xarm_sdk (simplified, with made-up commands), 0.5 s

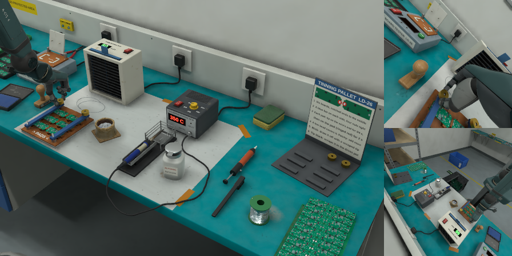R 467 185 48, 1 0 -100, 92 38 1, 10, tips 13 29 124, 17 63 125, 6 44 70. Base. Camera 38 -1150 917, 47 65 -60, 81 -59 0
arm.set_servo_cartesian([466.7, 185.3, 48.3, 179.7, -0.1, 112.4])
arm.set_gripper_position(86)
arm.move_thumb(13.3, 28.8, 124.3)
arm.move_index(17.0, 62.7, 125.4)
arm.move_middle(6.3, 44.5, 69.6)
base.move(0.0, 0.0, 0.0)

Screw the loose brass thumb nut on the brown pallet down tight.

arm.set_servo_cartesian([466.8, 184.9, 48.7, 179.7, 0.0, 112.4])
arm.set_gripper_position(154)
arm.move_thumb(9.7, 24.0, 124.3)
arm.move_index(21.3, 66.6, 125.6)
arm.move_middle(6.3, 44.4, 68.8)
